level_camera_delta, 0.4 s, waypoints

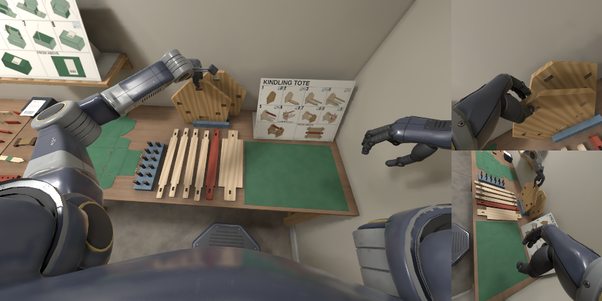R 388 366 195, 0 100 0, -72 -1 69, 41, tips 15 19 124, 24 74 125, 7 75 125, -10 40 66, -21 39 60. L -117 463 601, 2 97 24, -6 24 -97, 13, tips 15 -32 124, 24 -59 125, 6 -59 125, -10 -40 61, -21 -39 56. Base. Head 4 60. Camera 1604, 0 87 50, 100 0 0

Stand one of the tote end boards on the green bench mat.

R500500498500500500499t500500500i500500500m500500500r500500500l500500500 L499462476501500500488t503470487i497516494m499514493r500499497l500500498 B500500500 E499500
